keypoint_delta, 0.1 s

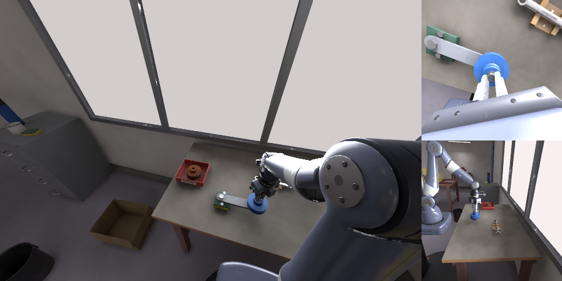R 218 587 332, 0 100 0, 92 0 40, 16. Base. Camera 706, 0 62 78, 100 0 0

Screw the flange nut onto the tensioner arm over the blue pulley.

R499499500490501495510501504 B500500500
